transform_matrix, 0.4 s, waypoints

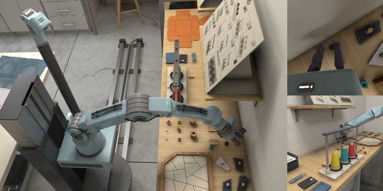R 805 -49 44, 67 -23 -70, -33 -94 0, 29. Base. Camera 538 -698 1169, -13 63 -77, 99 9 -10
matrix: 0.664 -0.331 0.671 0.805 -0.235 -0.944 -0.233 -0.049 0.710 -0.003 -0.704 0.044; gripper: 0.029
base: 0.000 0.000 0.000

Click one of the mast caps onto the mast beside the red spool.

matrix: 0.663 -0.330 0.672 0.807 -0.233 -0.944 -0.234 -0.046 0.711 -0.001 -0.703 0.020
